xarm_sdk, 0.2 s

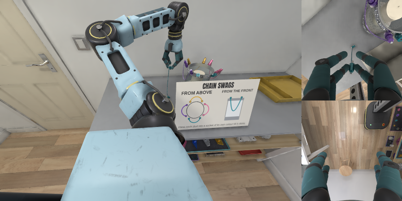R 328 -486 360, 0 0 -100, 0 100 0, 112, tips 19 -66 131, 19 66 131, -19 66 131, -19 -66 131. L 211 609 246, 6 5 -100, 81 -58 2, 19, tips 19 17 131, 19 -18 131, -19 -12 133, -19 13 133. Base. Head 86 46. Camera 56 81 515, 5 69 -72, 100 -7 0
right.set_servo_cartesian([328.1, -486.4, 359.9, 180.0, -0.1, 180.0])
right.set_gripper_position(850)
right.move_thumb(18.6, -65.8, 131.2)
right.move_index(18.6, 65.7, 131.2)
right.move_middle(-18.6, 65.7, 131.2)
right.move_ring(-18.6, -65.7, 131.2)
left.set_servo_cartesian([211.3, 609.2, 246.4, 178.8, -4.5, 54.5])
left.set_gripper_position(142)
left.move_thumb(18.6, 17.3, 130.8)
left.move_index(18.6, -17.6, 131.0)
left.move_middle(-18.6, -12.3, 132.6)
left.move_ring(-18.6, 12.7, 132.5)
base.move(0.0, 0.0, 0.0)
head.move(85.9, 46.2)

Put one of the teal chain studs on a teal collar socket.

right.set_servo_cartesian([328.5, -486.4, 359.8, 180.0, -0.1, 180.0])
left.set_servo_cartesian([262.9, 591.9, 246.9, 179.0, -3.8, 55.2])
left.set_gripper_position(145)
left.move_middle(-18.6, 4.3, 125.6)
left.move_ring(-18.6, -4.2, 125.6)
base.move(-0.1, 0.0, 0.0)
head.move(85.8, 46.2)
